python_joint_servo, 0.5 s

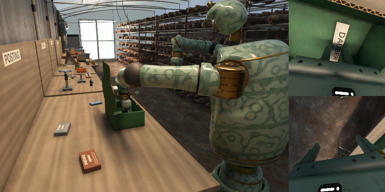R joints 121 62 -94 117 146 -121 98, 439 -284 211, -1 -1 -100, 0 100 -1, 110. L joints 103 12 -112 66 125 -85 125, 596 87 19, -1 1 -100, -75 66 1, 29. Torso joints 244. Base. Camera 41 884 457, 46 -84 -30, -88 -48 0
right.servo_j([2.115, 1.078, -1.641, 2.049, 2.548, -2.120, 1.711])
right.gripper.move(0.110)
left.servo_j([1.803, 0.216, -1.958, 1.152, 2.187, -1.478, 2.177])
left.gripper.move(0.029)
torso.move(0.244)
base.move(0.000, 0.000, 0.000)

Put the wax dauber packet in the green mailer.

left.servo_j([1.801, 0.218, -1.958, 1.155, 2.182, -1.473, 2.175])
left.gripper.move(0.065)
